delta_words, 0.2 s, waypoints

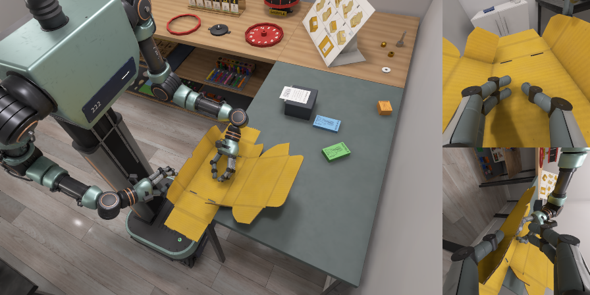R -283 874 509, 71 38 59, 28 -93 25, 40, tips 0 -29 146, 12 28 147, -12 28 147. L -115 923 535, -40 52 -76, -77 25 58, 16, tips 0 17 145, 12 -16 146, -12 -15 146. Base. Camera 1764, -9 81 58, 99 11 0

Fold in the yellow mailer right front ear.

R left 10 down 10 near 30 tipnear 4 ccw 3 tipleft 6 close 1t500500500i500500500m500499500 L left 4 down 12 away 1 tipaway 2 ccw 1 tipleft 1t500502501i500500500m500503501 B500499500
